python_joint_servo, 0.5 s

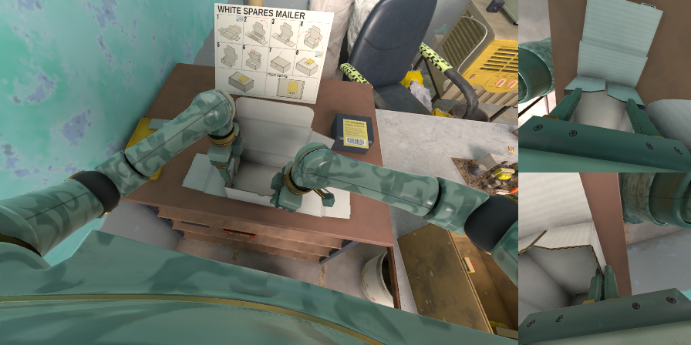R joints 58 20 -88 100 81 -78 11, 361 29 60, -1 34 -94, -100 -1 1, 2. L joints 34 28 -41 101 90 -129 1, 428 173 82, -1 -8 -100, 100 1 -1, 80. Torso joints 392. Base. Head 13 59. Camera 113 15 613, 50 12 -86, 23 -97 0
right.servo_j([1.018, 0.347, -1.535, 1.745, 1.409, -1.364, 0.198])
right.gripper.move(0.002)
left.servo_j([0.599, 0.481, -0.711, 1.770, 1.579, -2.246, 0.010])
left.gripper.move(0.080)
torso.move(0.392)
base.move(0.000, 0.000, 0.000)
head.move(0.235, 1.032)

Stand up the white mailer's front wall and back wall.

right.servo_j([1.024, 0.341, -1.536, 1.741, 1.417, -1.375, 0.212])
right.gripper.move(0.018)
left.servo_j([0.587, 0.478, -0.712, 1.760, 1.569, -2.236, -0.006])
base.move(0.000, 0.000, 0.001)
